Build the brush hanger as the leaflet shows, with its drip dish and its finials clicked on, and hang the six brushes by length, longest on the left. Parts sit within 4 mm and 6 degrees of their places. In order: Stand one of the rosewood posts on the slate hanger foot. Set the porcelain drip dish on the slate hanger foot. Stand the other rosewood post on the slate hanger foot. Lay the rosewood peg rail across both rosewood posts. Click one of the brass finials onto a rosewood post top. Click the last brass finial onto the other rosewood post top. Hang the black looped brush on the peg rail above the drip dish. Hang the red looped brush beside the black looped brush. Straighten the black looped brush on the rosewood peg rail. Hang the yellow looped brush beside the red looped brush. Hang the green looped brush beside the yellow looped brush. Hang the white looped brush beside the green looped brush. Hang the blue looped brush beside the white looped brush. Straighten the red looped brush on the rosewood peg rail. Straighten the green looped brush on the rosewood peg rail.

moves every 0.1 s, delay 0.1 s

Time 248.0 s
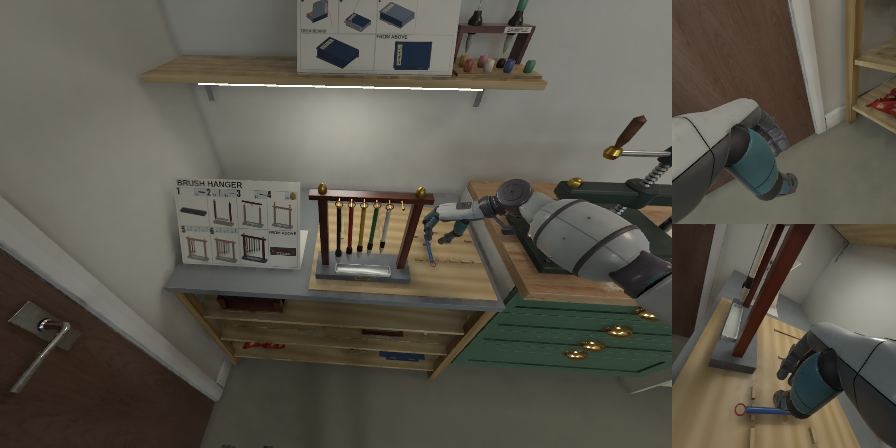C544 R582657399488599504407487534018t521539653i530577655m505577655e643595287 L419794269498597526598507480040t521473653i530412654m506412655e407653193

R500521513499479483500e474495538
R499523507499484486500
R499521502499490491500
R499512500500496495500
hold
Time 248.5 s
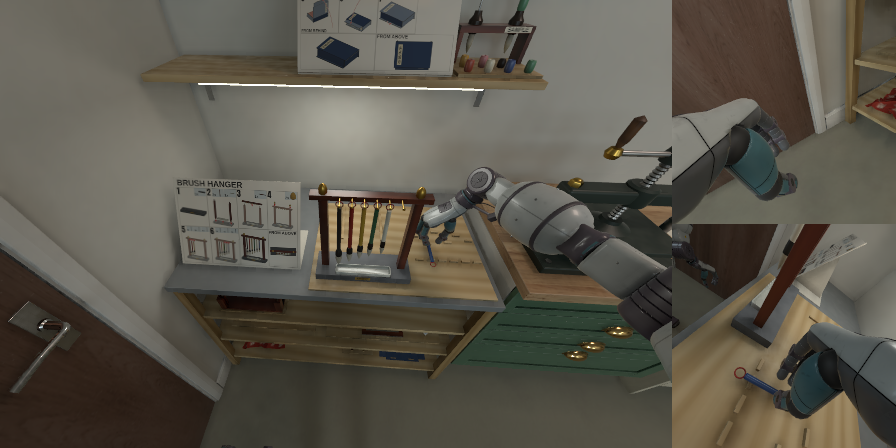C544 R583667403510599503401510506018t521539653i530577655m505577655e634594299 L419794269498597526598507480040t521473653i530412654m506412655e407653193

hold
R500500500
R500505501
R500513501
R500520501
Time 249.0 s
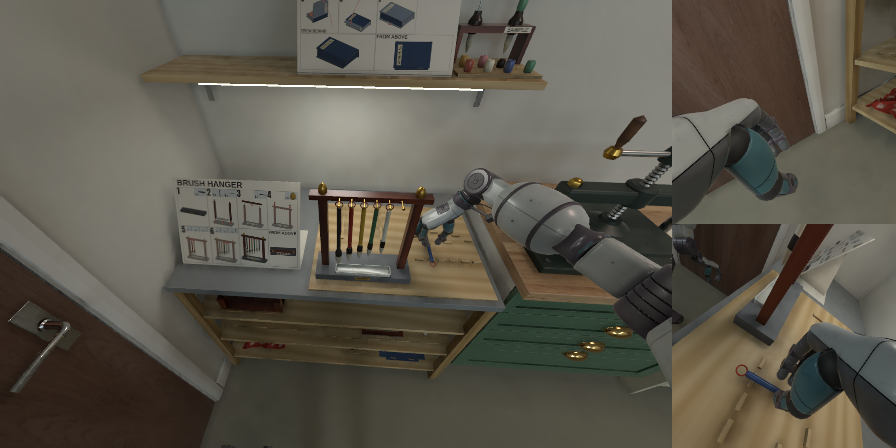C544 R583669404511599503401511506018t521539653i530577655m505577655e633595299 L419794269498597526598507480040t521473653i530412654m506412655e407653193

R499521500
R499515500
R500508500
hold
hold
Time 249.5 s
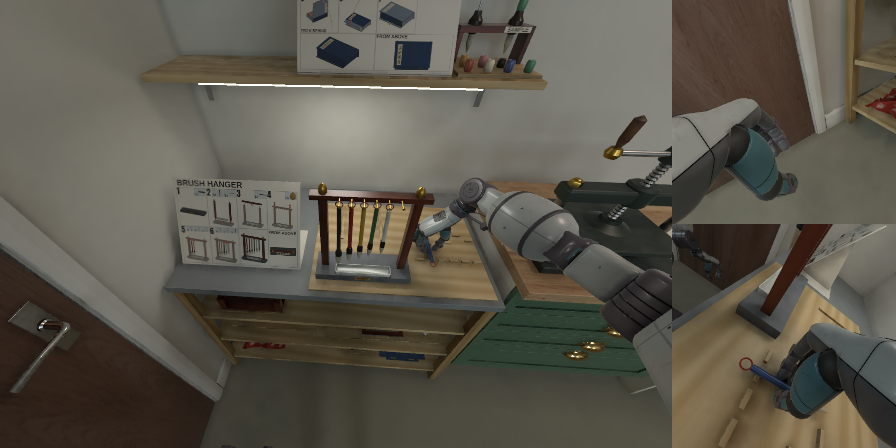C544 R583676404511599503401511506018t521539653i530577655m505577655e631598299 L419794269498597526598507480040t521473653i530412654m506412655e407653193

Rt500502500i500497500m500496499
Rt500504500i500495500m500494499
hold
Rt500504500i500495500m500495500
Rt500499500i500495500m501495500
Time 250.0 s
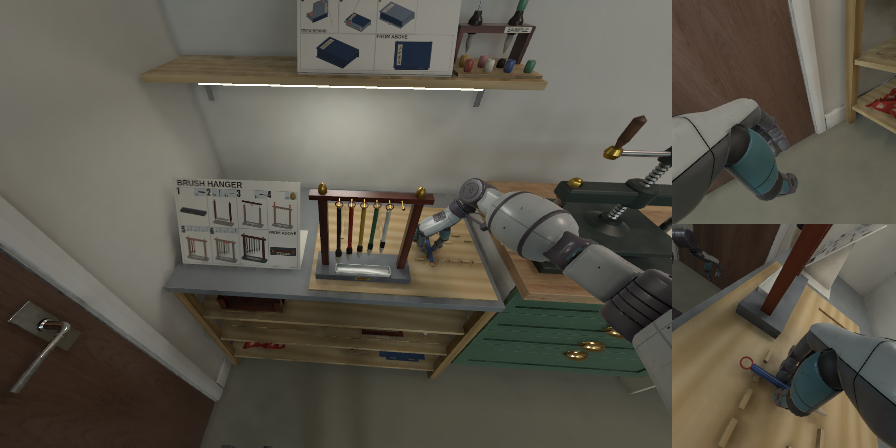C544 R583676404511599503401511506010t522541653i530572655m505571655e631598299 L419794269498597526598507480040t521473653i530412654m506412655e407653193

Rt500502499i500498499m501500499
Rt501508498i500496498m501500499
Rt501515496i500494497m500499498
Rm500497498
Ri500492497m500495498
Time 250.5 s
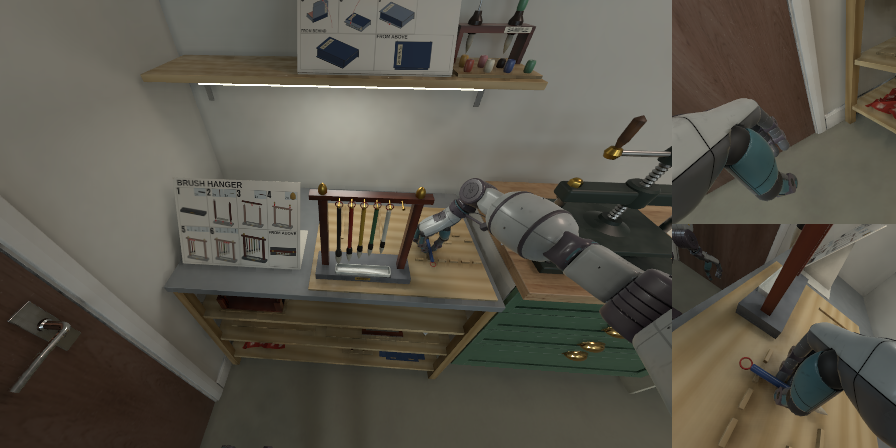C544 R583676404511599503401511506008t521544653i530571654m506572654e631598299 L419794269498597526598507480040t521473653i530412654m506412655e407653193

Ri500491497
hold
hold
R500488500500501501500
R501476499500503503500
R503470497500510509500
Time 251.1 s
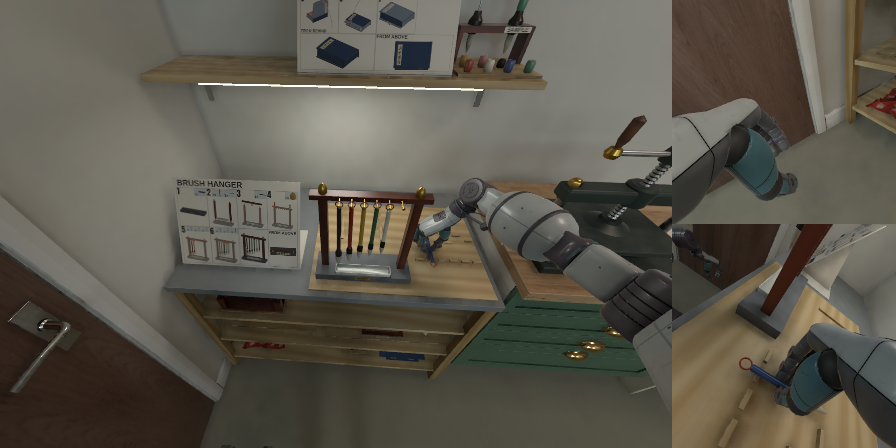C544 R583673403510599503401510507008t521543653i530571654m506571654e633597298 L419794269498597526598507480040t521473653i530412654m506412655e407653193

R503474492500517515500
R504477487501522518500e529500462
R503477484501523519500e531498457
R502478482501523519500e531498454
R500481479501523519500e529498452
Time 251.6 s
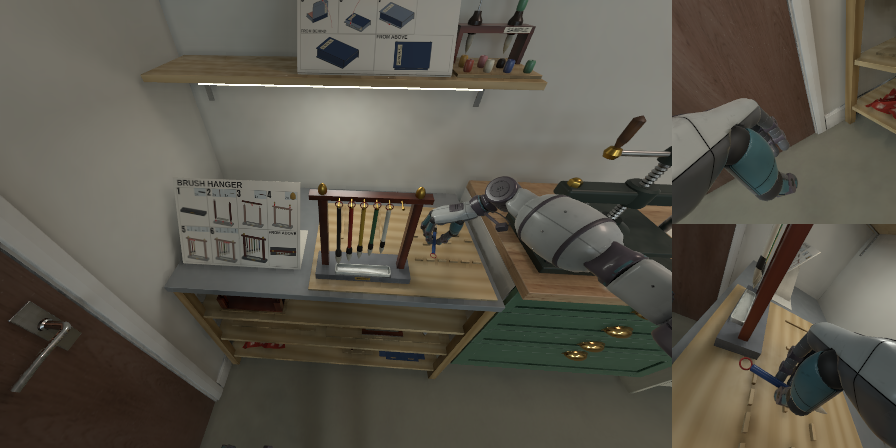C544 R583660399485599505409484538008t521543653i530571654m506571654e647596281 L419794270498597526598507480040t521473653i530412654m506412655e407654194

R498482478501523519500t502512496i499492497e528495450
R497480478502522519500
R496485476501522519500
R494485475502522518500
R492485475502522518500
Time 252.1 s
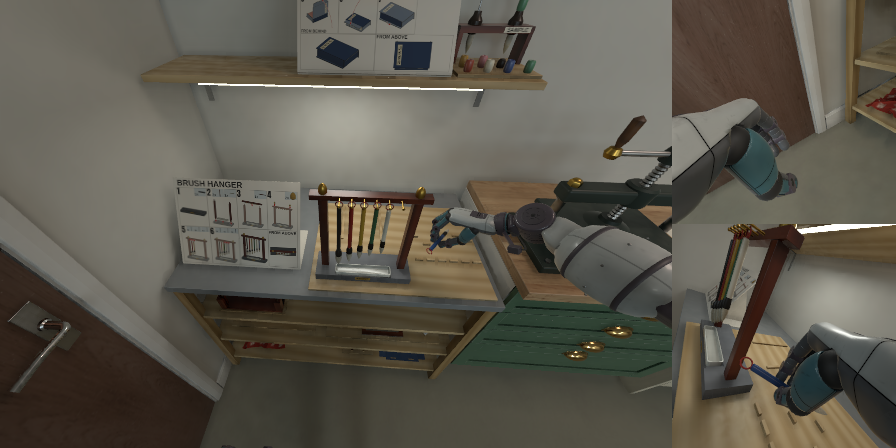C544 R581649388458589517440459569007t522543652i530571654m506571654e660591256 L419794269498597526598507480040t521473653i530412654m506412655e407653193

R490487475502521518500
R490489477502520517500e509496464
R489490479502519515500
R488491481503518515500
R485491480503518515500
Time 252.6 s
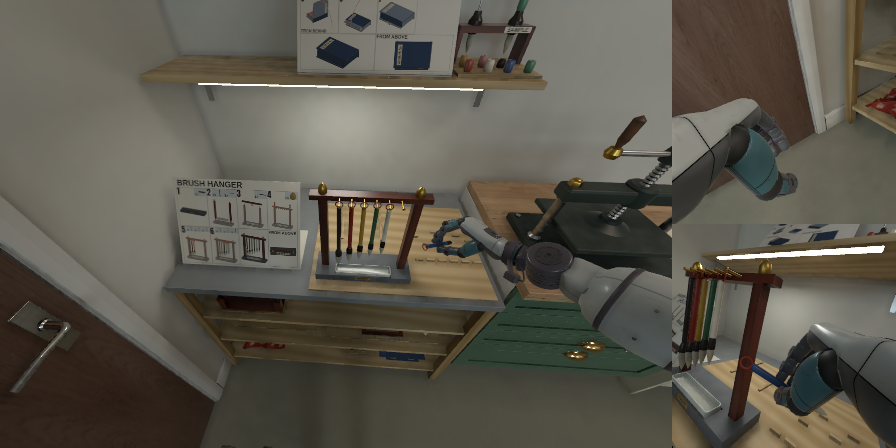C544 R576642377445574538482445581007t522543652i530571654m506571654e665589238 L419794269498597526598507480040t521473653i530412654m506412655e407653193

R484491478503519516500
R482488478504521517500
R480490477504521519500
R478490478505522519500
R476490480505522519500
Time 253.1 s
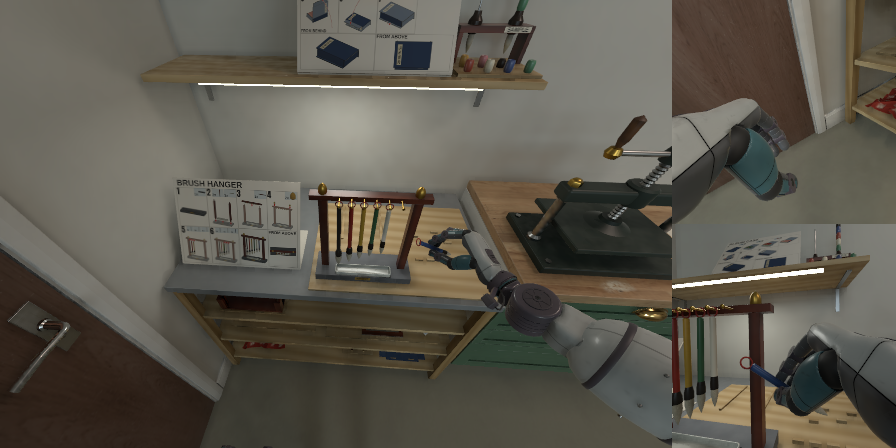C544 R567635367442554561527442577007t522543652i530571654m506571654e655609219 L419794269498597526598507480040t521473653i530412654m506412655e407653193

R475490481505521519500
R474490484505521519500e440562474
R473490486505521520500e443553486
R472490488506521520500e447546499
R473492491506520519500e448542508
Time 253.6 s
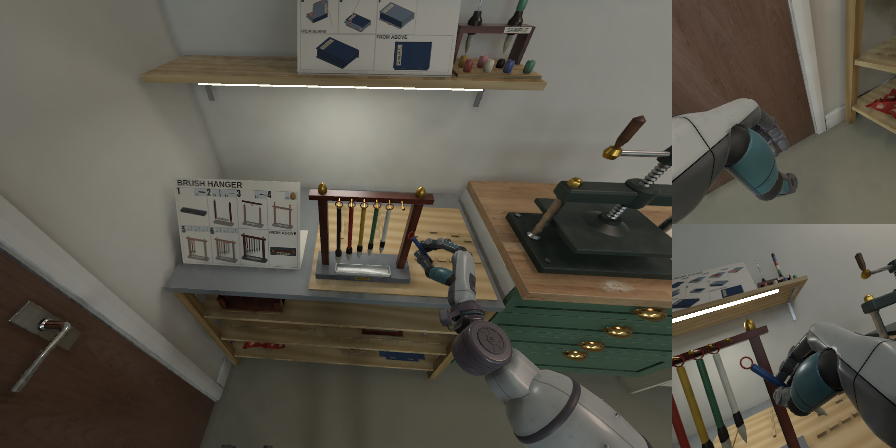C544 R556628359455530584571454554007t522543652i530571654m506571654e628637210 L419794270498597526598507480040t521473653i530412654m506412655e408654194

R474492494506519519500e438544507
R474490497506519520500e423545505
R475491500505520520500
R477492505505520520500
R481495510504519520500e416527518
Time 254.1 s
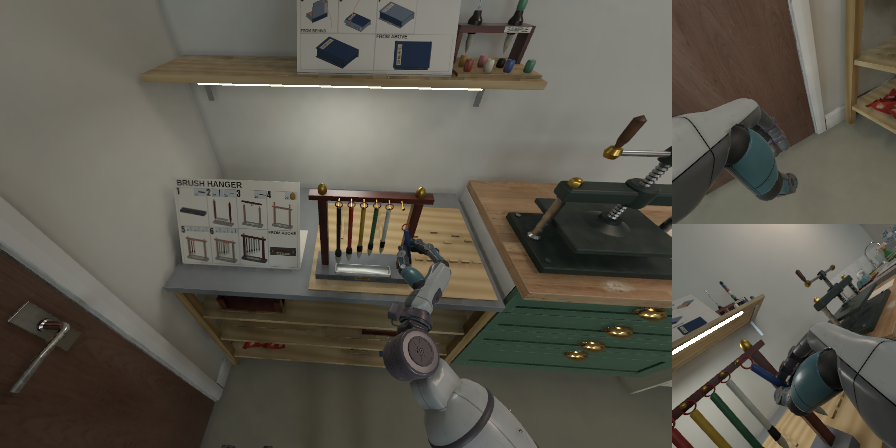C544 R545623357481509598596480521007t522543652i530571654m506571654e590658212 L419794269498597526598507480040t521473653i530412654m506412655e407653193

R487497516503515516500e443516529
R494498518502511511500e471508535
R498500513e490503524
R500500505500502502500e496501510
hold
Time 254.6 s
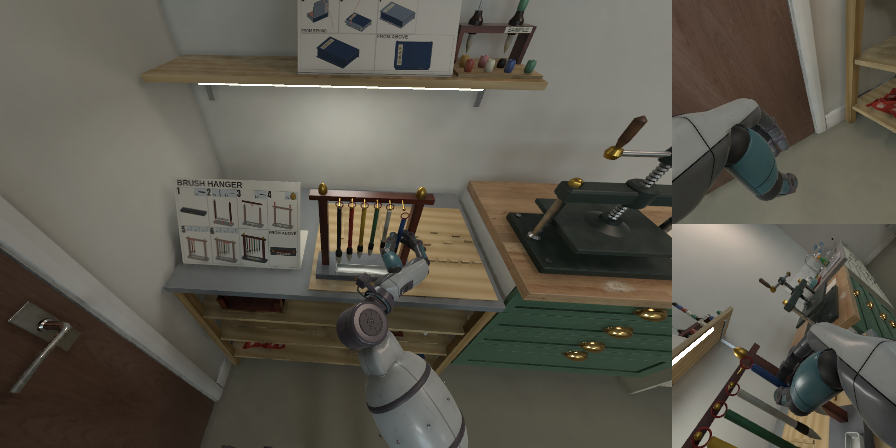C544 R541621363499503600600500501007t522543652i530571654m506571654e574662223 L419794269498597526598507480040t521473653i530412654m506412655e407653193

hold
R500500506499500498500
R502500513
R503500517500500498500
R502500517
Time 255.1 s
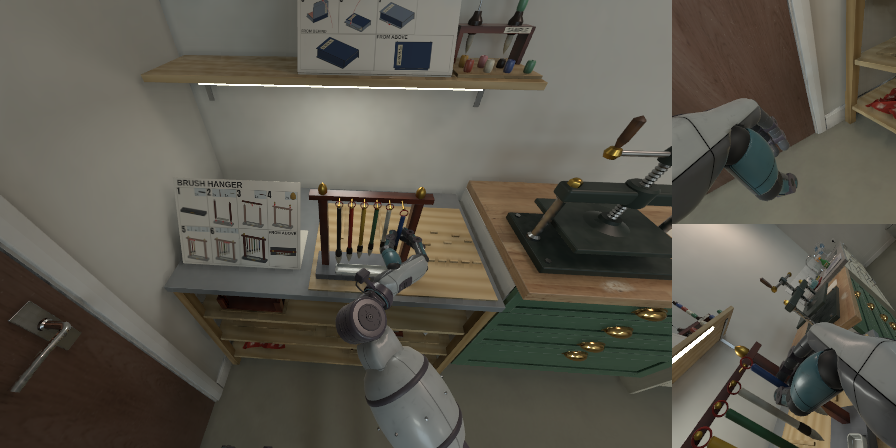C544 R542621368500504600600498500007t522543652i530571654m506571654e574662227 L419794269498597526598507480040t521473653i530412654m506412655e407653193

R501502514
R500504510
R500504505
hold
R500500500
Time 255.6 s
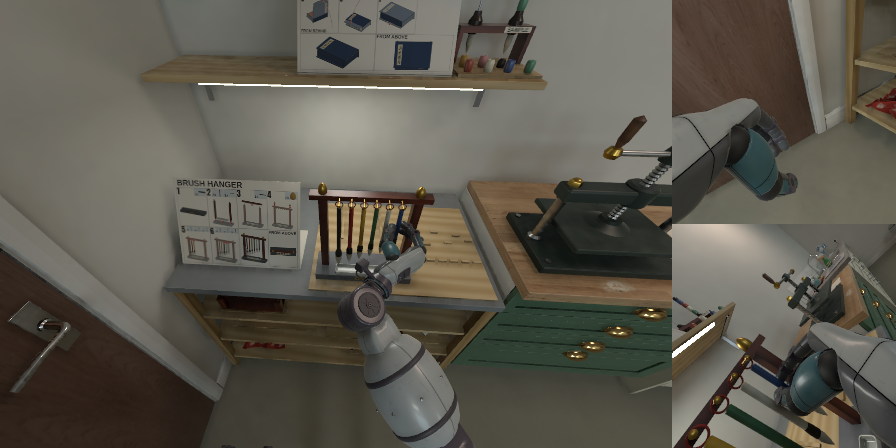C544 R542622372500503600600498500007t522543652i530571654m506571654e574662230 L419794269498597526598507480040t521473653i530412654m506412655e407653193

hold
hold
R500501500
R500502501t502509498i500494498m500496499
Rt501503499i500498499m500499499
Rt500499500i500501500m500501500
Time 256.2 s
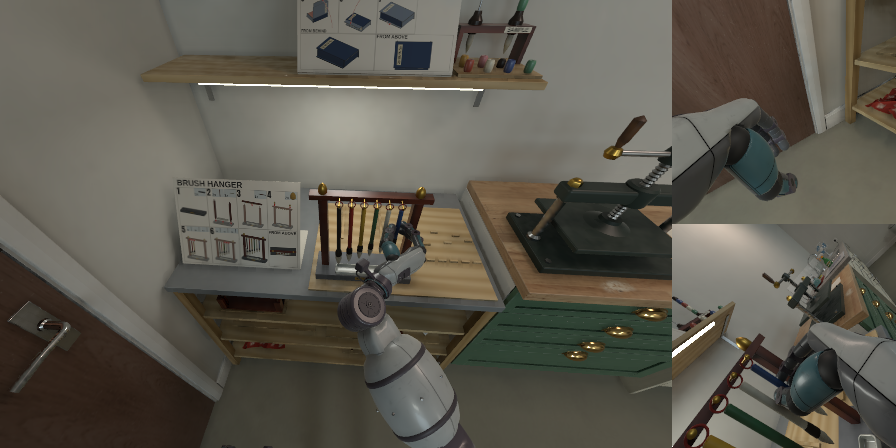C544 R542623372500504600600498500008t522543653i530571654m506571654e574662231 L419794269498597526598507480040t521473653i530412654m506412655e407653193

hold
Rt500499500i500501500m500501500
Ri500501500m500501500
Rt500499500i500502500m500502500
Rt500499500i500501500
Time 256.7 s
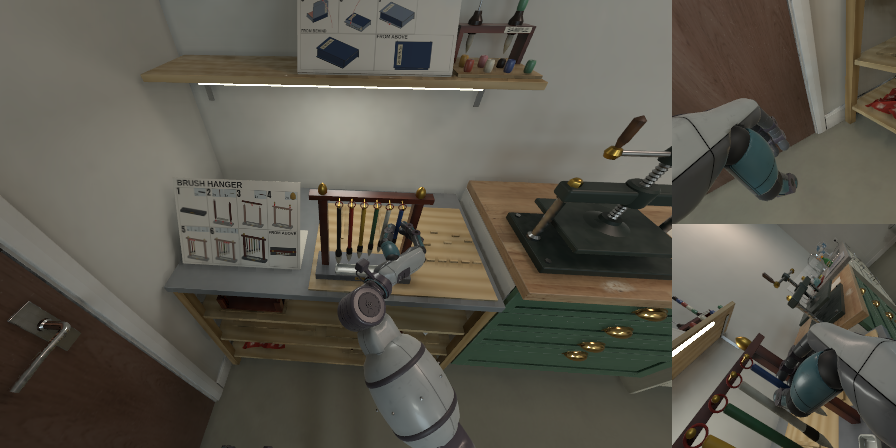C544 R542623372500504600600498500012t522541653i530573654m506573654e574662231 L419794269498597526598507480040t521473653i530412654m506412655e407653193

R501500500
Ri500502500m500502500
Rm500502500
hold
hold
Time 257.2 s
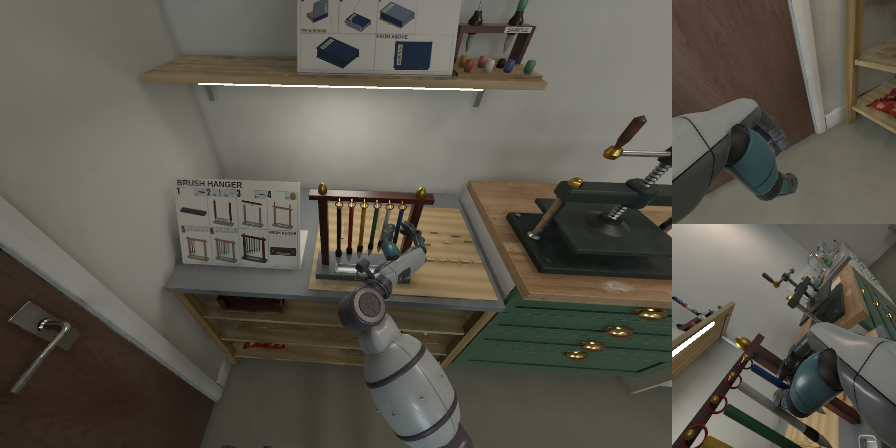C544 R543623372500504600600498500015t522540653i530576654m506576654e574662230 L419794269498597526598507480040t521473653i530412654m506412655e407653193

R499500486t500499500
R497499472499501500500e506499481
R491494467491502498500e507499492
R484487472483504496500e502499516
R474485480478506498500e481502532
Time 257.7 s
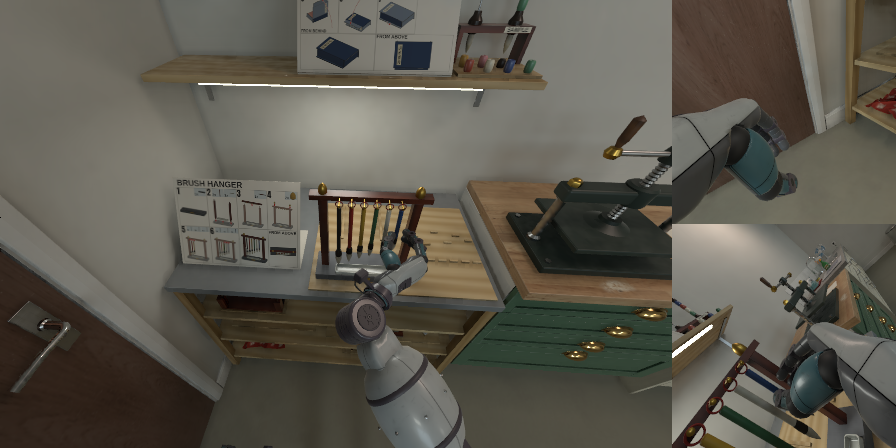C544 R540622362502512599600496499016t522540653i530576654m506576654e576662229 L419794270498597526598507480040t521473653i530412654m506412655e407653194

R468484487476506500500e453504535
R468483492474503503500e437503532
R473482495473499506500e436499532
R484478500474496506500e447494539
R492479505477495504500e467490548
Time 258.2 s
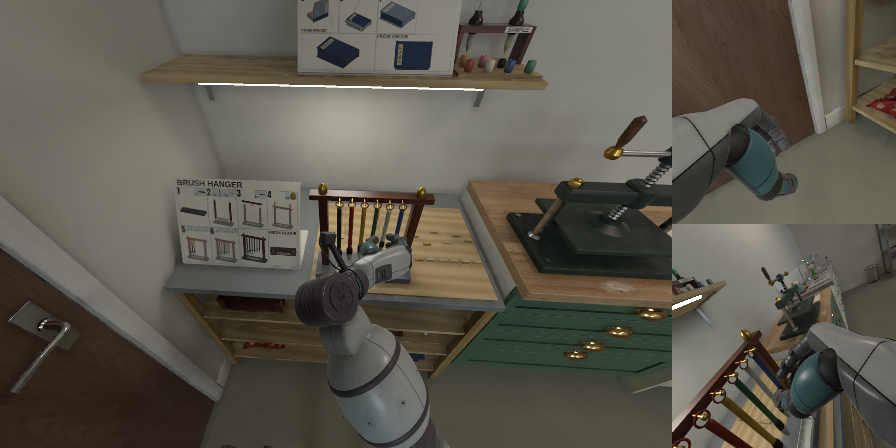C544 R527615356504553585600498497016t522540653i530576654m506576654e550662246 L419794270498597526598507480040t521473653i530412654m506412655e408654194

R498486505485496501500e487491537
Re498496517
hold
R500499499
hold
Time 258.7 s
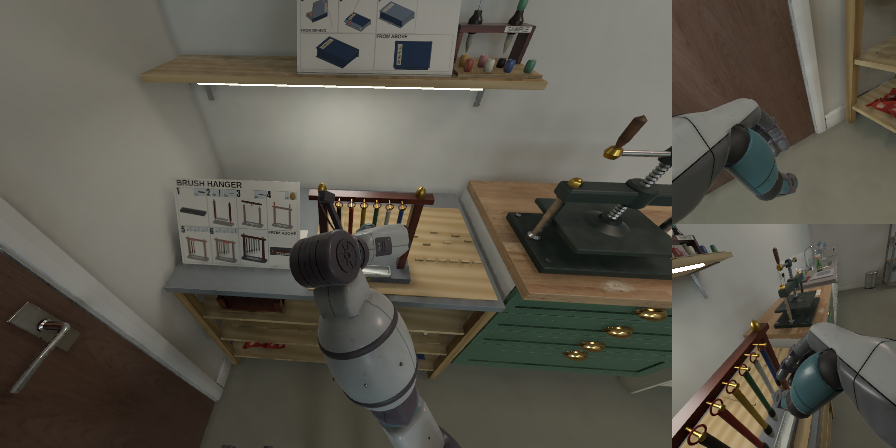C544 R525611356499567574600500501016t522540653i530576654m506576654e546660255 L419794269498597526598507480040t521473653i530412654m506412655e407653193

hold
hold
R501501501
hold
hold
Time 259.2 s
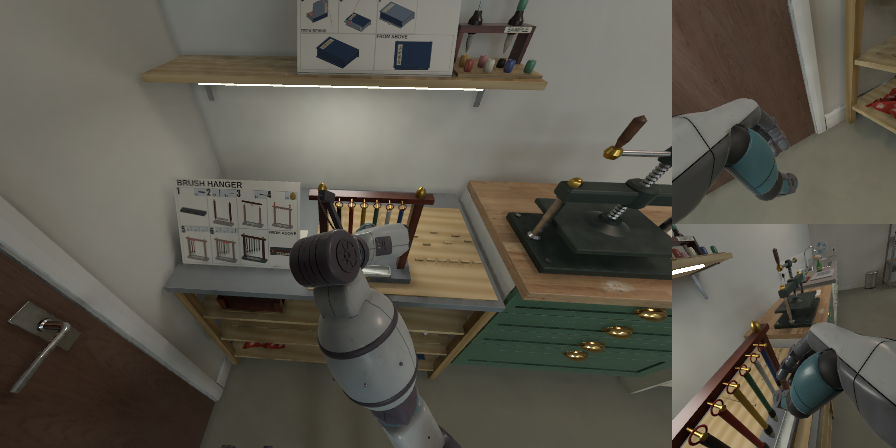C544 R525611357499567574600500501016t522540653i530576654m506576654e546660255 L419794269498597526598507480040t521473653i530412654m506412655e407653193

hold
R493509499509503500500
R486519498518506501500
R481528500522508501500
R479529503522508500500e510505476
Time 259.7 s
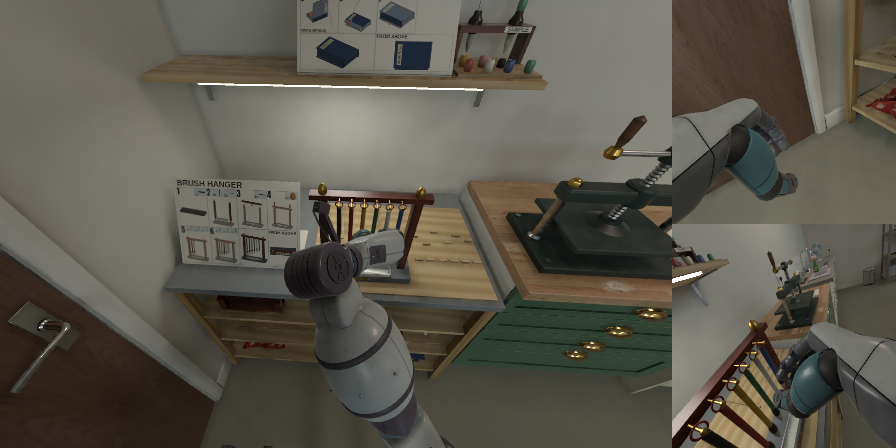C544 R522616356503555584600501495016t522540653i530576654m506576654e548662245 L419794269498597526598507480040t521473653i530412654m506412655e407653193

R478534507521506499500e512503483
R478538509521504498500e513502487
R480537508522501497500e516501491
R483533507522499496500e518500497
R490524512519498497500e516499506
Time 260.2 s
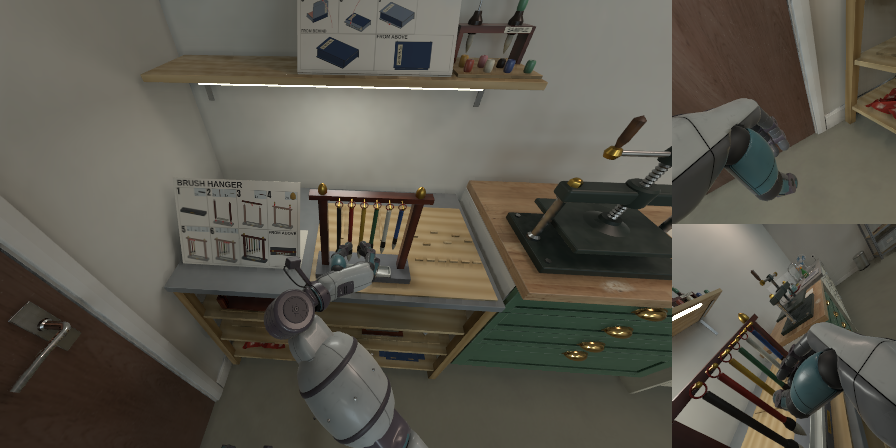C544 R512632361512518598599501488016t522540653i530576654m506576654e555663240 L419794269498597526598507480040t521473653i530412654m506412655e408653193

R495514517515498498500
R499506514508499499500
hold
R500500500
hold
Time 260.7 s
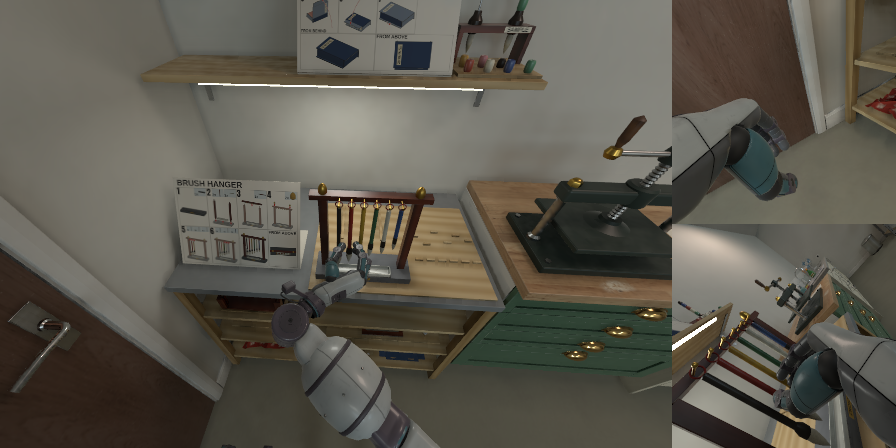C544 R509636366511500599599500489016t522540653i530576654m506576654e558662244 L419794269498597526598507480040t521473653i530412654m506412655e407653193

hold
hold
R501500507
R501500512
R501500514
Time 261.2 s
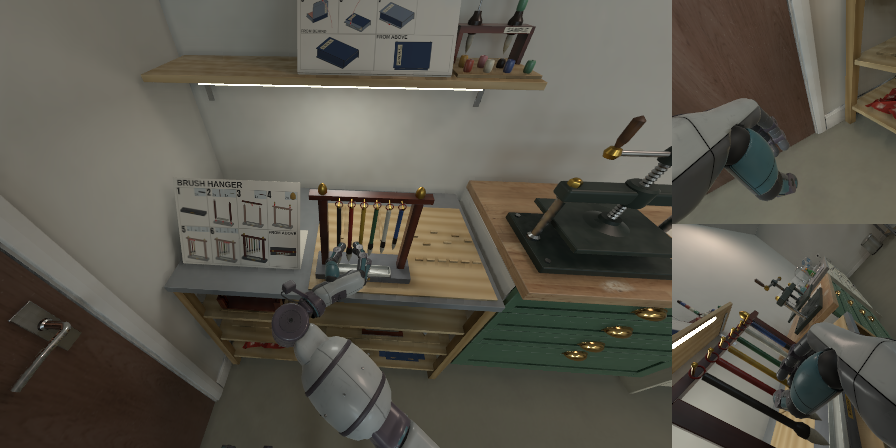C544 R510636368511500599599500489016t522540653i530576654m506576654e557662245 L419794269498597526598507480040t521473653i530412654m506412655e407654194

R501500511
R501500509
R501500507
R501500507
R501500506
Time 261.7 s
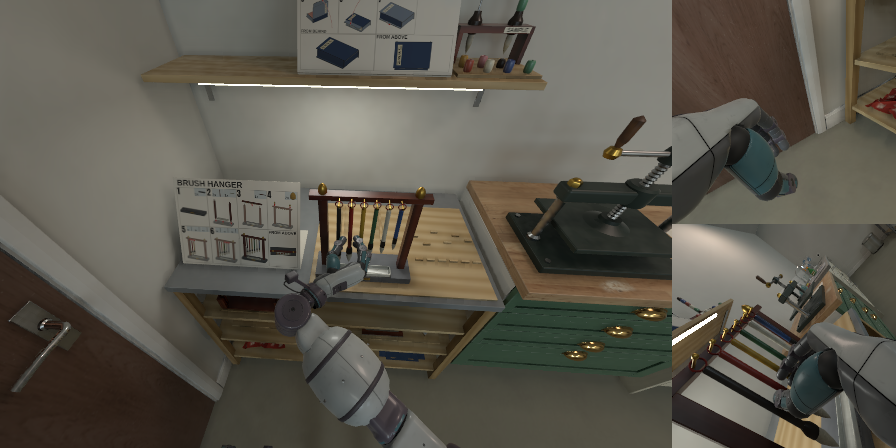C544 R510636373511500599599500489016t522540653i530576654m506576654e556662248 L419794269498597526598507480040t521473653i530412654m506412655e407654193

R501500504
hold
hold
Rt500502500i500497500m500497500
Rt500503500i500495500m500496500
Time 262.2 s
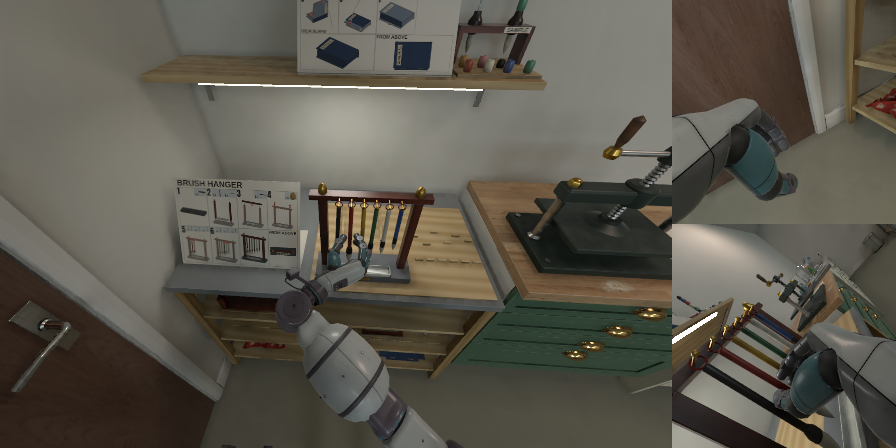C544 R510636374511500599599500489016t522540653i530576655m506576654e556662249 L419794269498597526598507480040t521473653i530412654m506412655e407654194

Rm500496500
Rt499503500i500495500m500496500
Rt499498500i500499500m500495500
Rt499500500m500500499
Rt500506498i500497498m500500499
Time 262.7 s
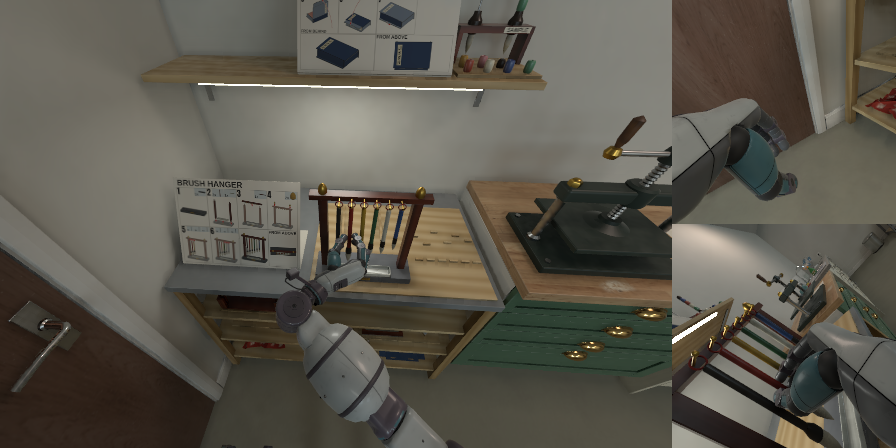C544 R510636374511500599599500489011t521540653i530571655m506570655e556662249 L419794269498597526598507480040t521473653i530412654m506412655e407654193

Rt501513497i500493498m500499499
Rt502514496i500491497m500497499
hold
R499500500500502500500i499490496m500495498e498499505
R499500500500505500500i499491497e491499507
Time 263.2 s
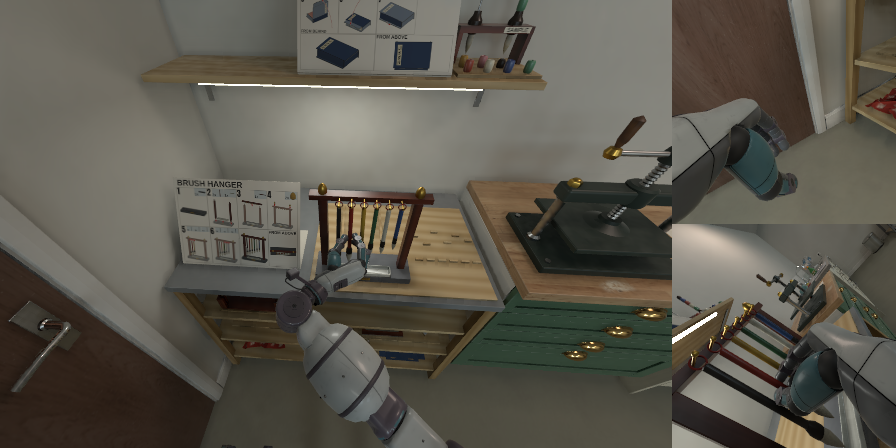C544 R510636374512500599599500488008t522543653i530570654m506571654e556661250 L419794269498597526598507480040t521473653i530412654m506412655e407654194

R498500501500507500500t501512496
R498500501500508500500
R498500501500506500500
R499500500500503500500
hold
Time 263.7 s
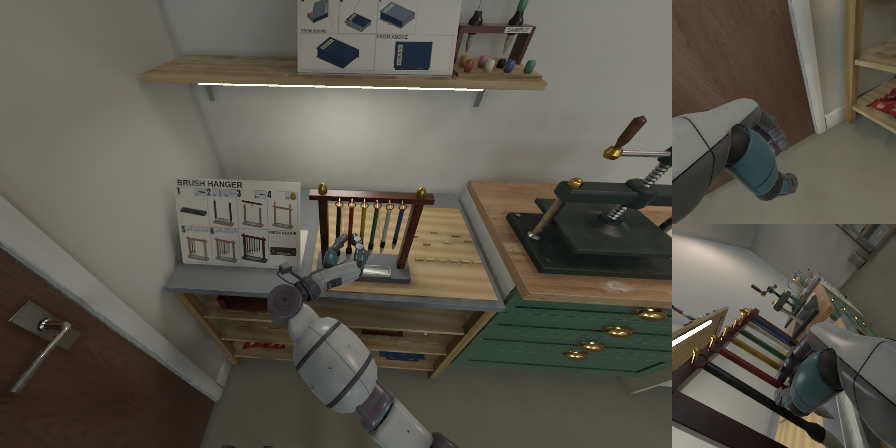C544 R510636374522500598598500478007t521543652i530570654m505571654e549661252 L419794269498597526598507480040t521473653i530412654m506412655e408653193

hold
hold
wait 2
R500500499
hold
hold
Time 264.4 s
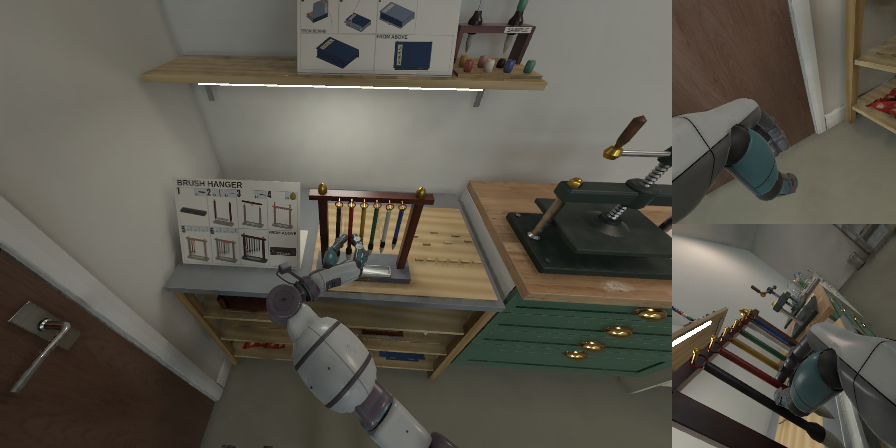C544 R510636374522500598598500478007t521543652i530570654m505571654e549661252 L419794269498597526598507480040t521473653i530412654m506412655e407653193

hold
R500500500500499500500
Rt501510498i500493498m500497499
R501500500500499500500t500503499i500498499m500499499
Rt500499500i500501500m500501500
hold
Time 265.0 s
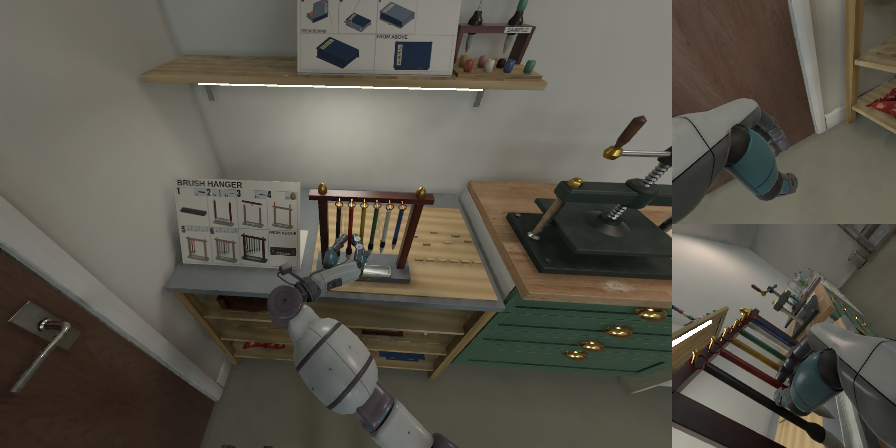C544 R510636374521500598598500479009t521541653i530571654m505571654e550661251 L419794269498597526598507480040t521473653i530412654m506412655e407653193

Ri500501500m500501500
Rt500499500i500501500m500501500
Rt500498500i500502500m500502500
hold
Ri500502500m500502500
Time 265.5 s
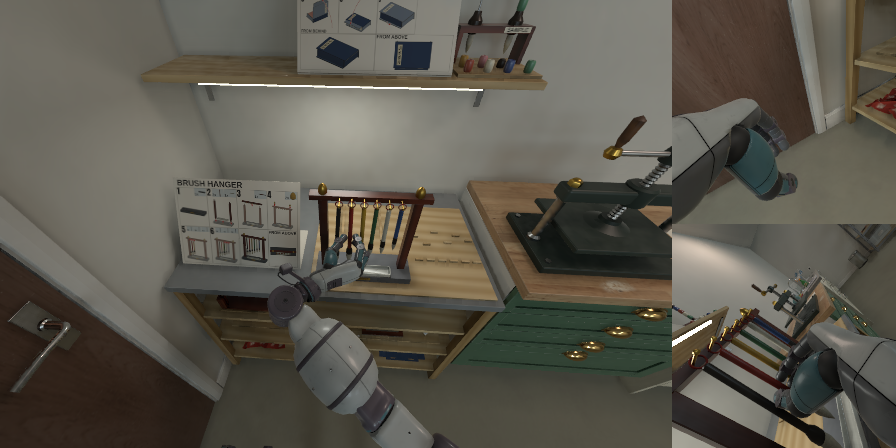C544 R510636374521500598598500479014t521539653i530573655m505574654e550661251 L419794269498597526598507480040t521473653i530412654m506412655e407653193

Ri500503500m500503500
Rt500501500
hold
R500500499
R500500497
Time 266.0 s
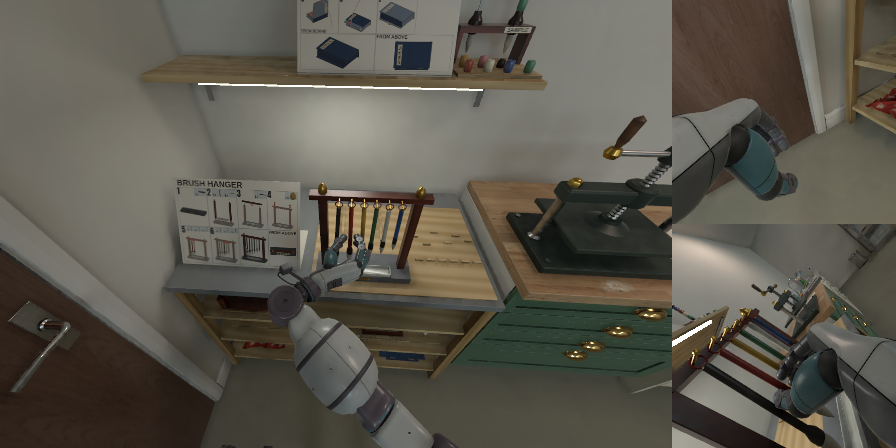C544 R510636374521500598598500479016t521540653i530576655m505576654e550661251 L419794269498597526598507480040t521473653i530412654m506412655e407653193

R499500495
R499500493
R499499493
R499499490
R499500487
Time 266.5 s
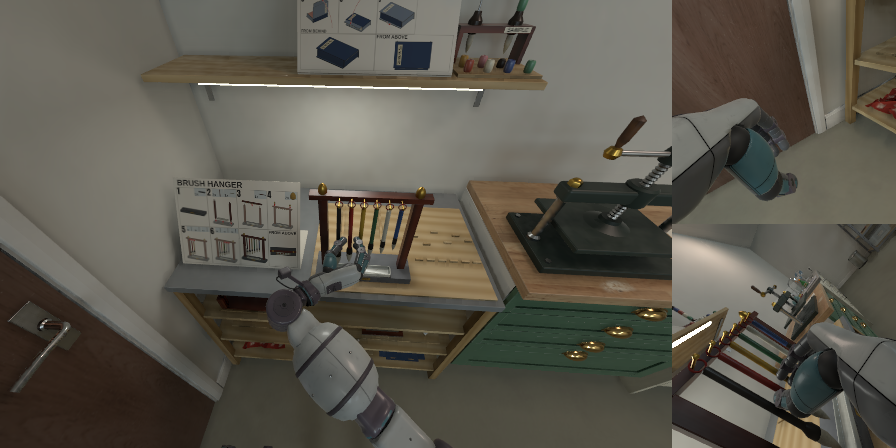C544 R510636370521500598598500479016t521540653i530576655m505576654e550662248 L419794269498597526598507480040t521473653i530412654m506412655e407653193

R498501484
R498500483e505502490
R498499488
R500500496
hold
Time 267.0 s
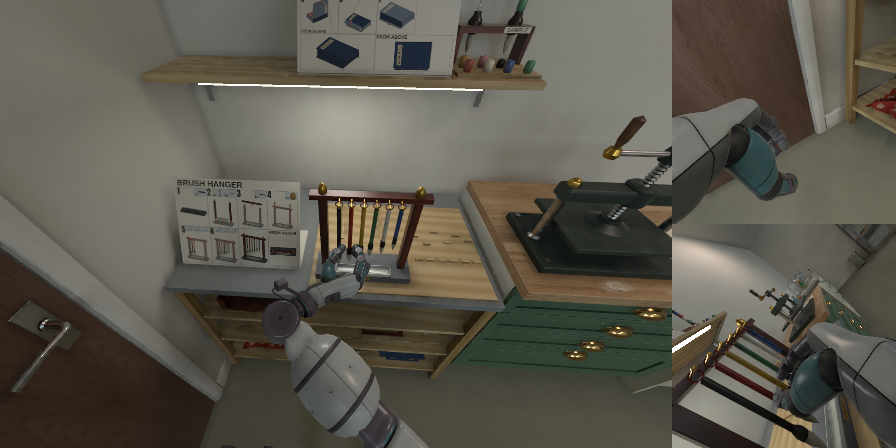C544 R509636364521500598598500479016t521540653i530576655m505576654e551662245 L419794269498597526598507480040t521473653i530412654m506412655e407653193

hold
hold
R501496488497499499500t500496500i500504500m500504500
R502490478492498498500t500492500i500508500m500507500
R507479478486498495500t500489500i500510500m500510500
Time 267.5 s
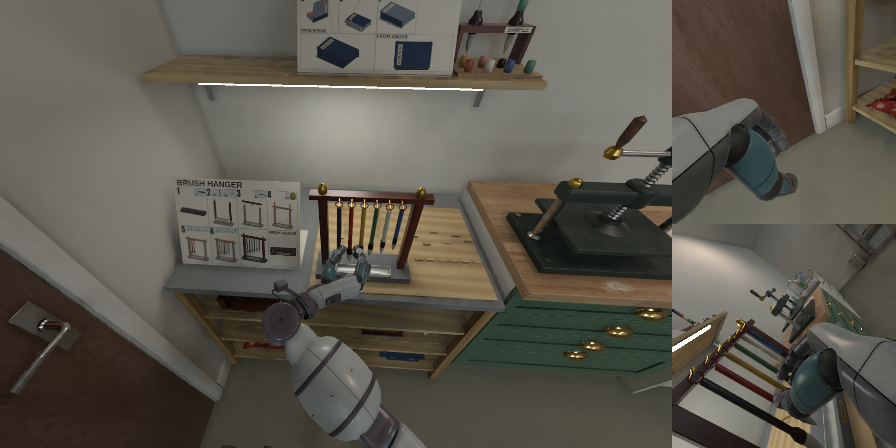C544 R510635360519505598598498481023t521537653i530580655m505580654e553663240 L419794269498597526598507480040t521473653i530412654m506412655e407653193

R513469485482498492500t500489500i500510500m500510500e506501494
R517464491480498491500i500507500e505500502
R520463495479498492500e501499507
R522464496479497495500e497498508
R526469496478494499500e496498509
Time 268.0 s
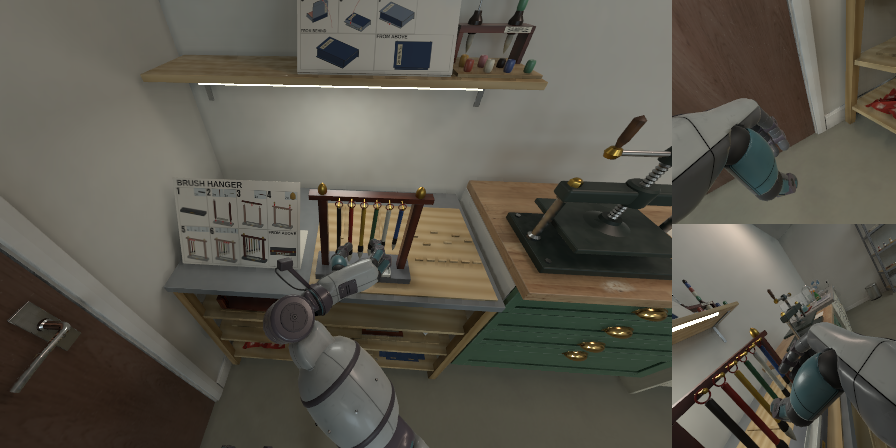C544 R518618354517537591597480490044t521526653i530590655m505590654e554663241 L419794269498597526598507480040t521473653i530412654m506412655e407653193

R530477497480491507500e498499505
R533484499483490513500e499500504
R533487500487491514500
R530490500490492512500
R518493500494496507500
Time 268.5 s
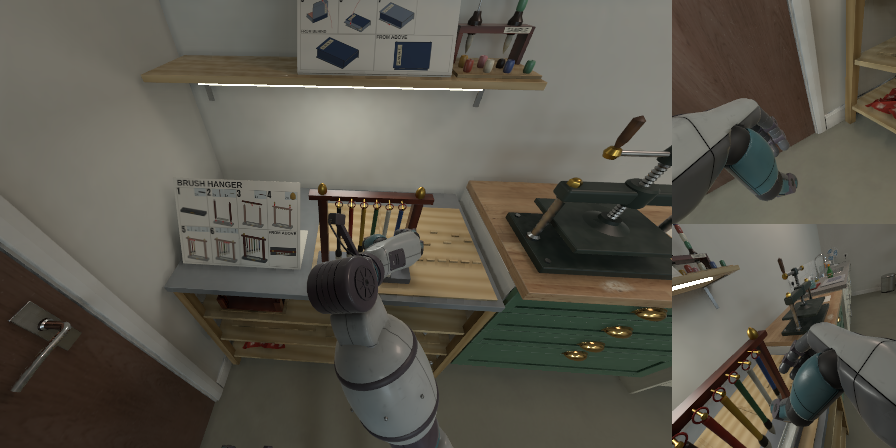C544 R533611353493563577599498511044t521526653i530590655m505590654e553663244 L419794269498597526598507480040t521473653i530412654m506412655e407653193

hold
R500500500
hold
R499502500501501500500t501502500i500498500m501499500
R495509500508504500500t501505500i500495500m501495500
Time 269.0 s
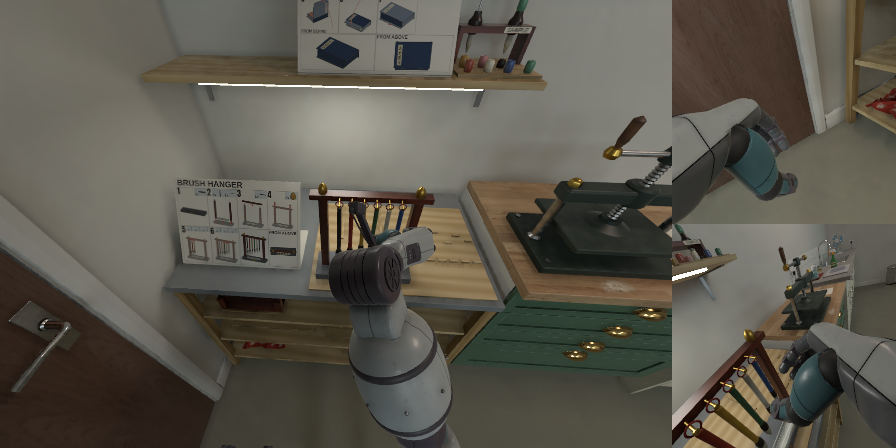C544 R535611353491564576599500511044t521526653i530590655m505590654e553662244 L419794269498597526598507480040t521473653i530412654m506412655e407653193

R490518500516509501500t500509500i500492500m500492500
R486525503520511501500t500511500i500490500m500490500
R484528507520512500500t500499500i500499500m500501500e504502476
R484531511520510499500t500503499i500497499m500499500e514501489
R486533512521507498500t500499500i500498500m500499500e529499502
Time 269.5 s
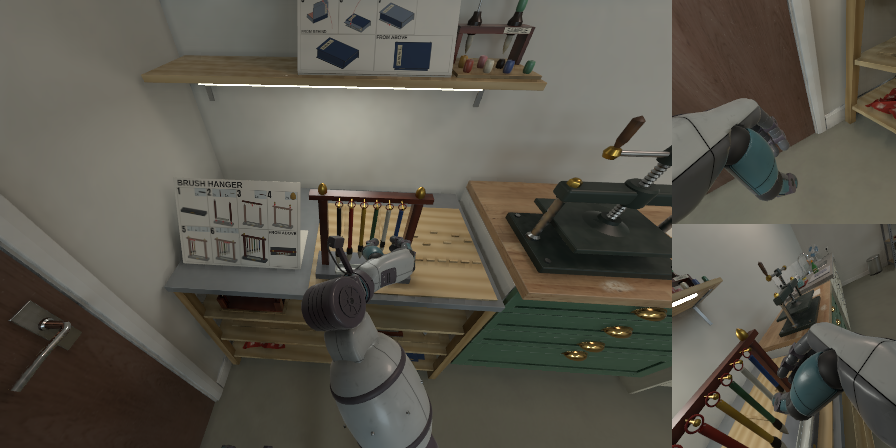C544 R529622357507537593600500493029t521533653i530582654m506584654e556664232 L419794270498597526598507480040t521473653i530412654m506412655e408654194

R489533511522503497500t500503500i500496500m500496500e533499504
R493528510522502498500t500502501i500497501m500496501e524498503
R495521513518501499500t500503500i500497500m500496500e511499507
R497511517515501499500t500503500e504498513
R499507513508501500500t500503499i500496499e501499510
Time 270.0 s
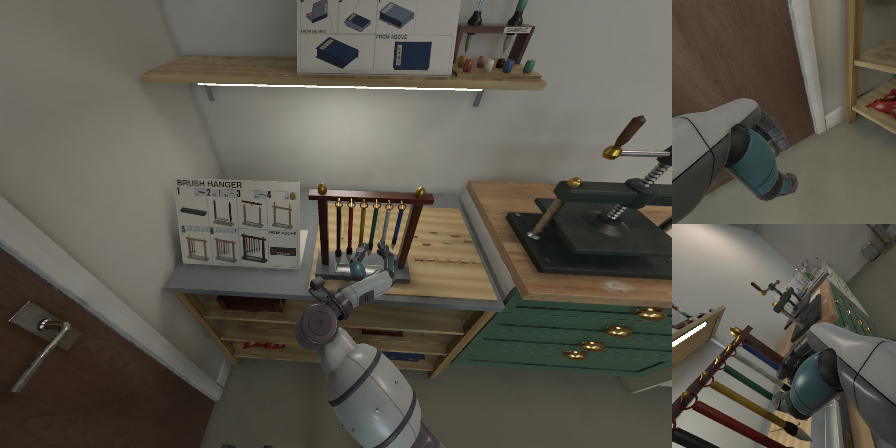C544 R525633364512500599599499488019t522538653i530577655m506577654e566663236 L419794269498597526598507480040t521473653i530412654m506412655e407653193

R501501506t501508498i500494498m500498499
Rt500501500i500501500m500499500
Rt500501500i500499500
Rt500504499i500498499m500498499
Rt499497501i500502500m500501500
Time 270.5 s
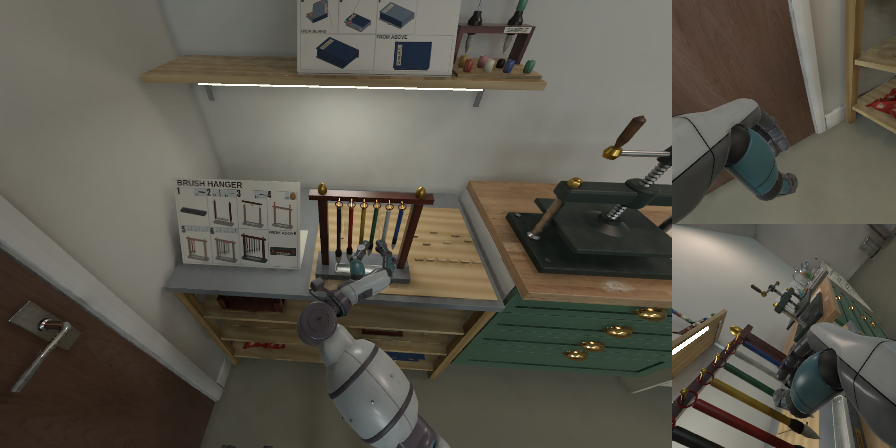C544 R525633365513500599599500487013t522542652i530573654m506576654e566663237 L419794269498597526598507480040t521473653i530412654m506412655e407653194

R500501504500501500500t499498501i500503501
R500500510500503500500m500501501
R501500514500504500500
R501500513500504500500
R501500510
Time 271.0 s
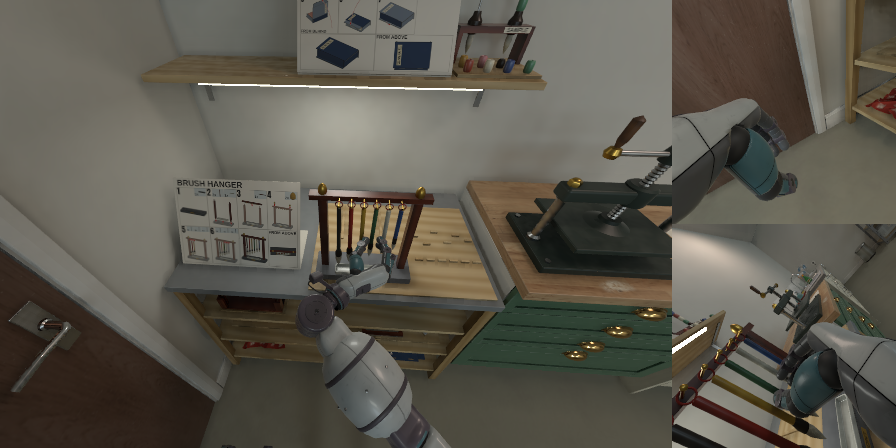C544 R526633370517500598598500483016t521540653i530576655m506576654e562663241 L419794269498597526598507480040t521473653i530412654m506412655e407653193

R501500508
R502500507
R502500507
R501499506
hold
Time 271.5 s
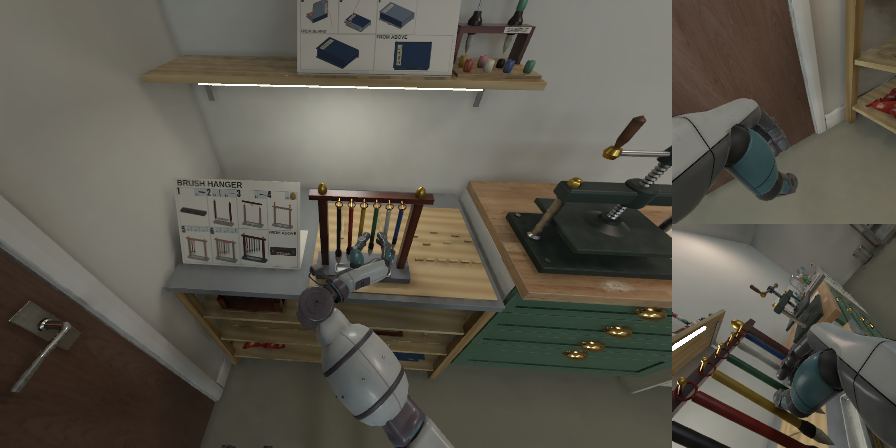C544 R526633374518500598598500482016t521540653i530576655m506576654e561662244 L419794269498597526598507480040t521473653i530412654m506412655e407653193

hold
Rt500502500i500498500m500498500
Rt500505500i500495500m500495500
Ri500495500m500495500
Rt500504500i500494500m500495500
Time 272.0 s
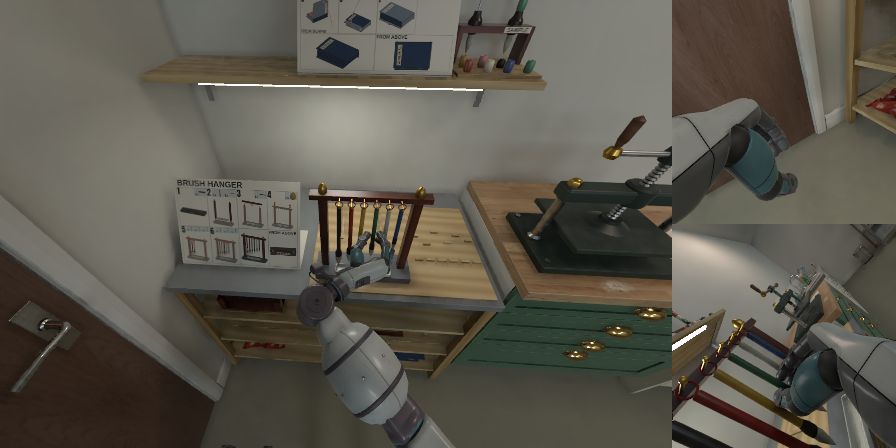C544 R526633374518500598598500482010t521542653i530573655m506573655e561662244 L419794269498597526598507480040t521473653i530412654m506412655e407653193

Rt500501500i500499500m500499500
Rt501506498i500496498m500499499
Rt501512496i500494497m500497498
Rt501515495i500492497m500496498
hold
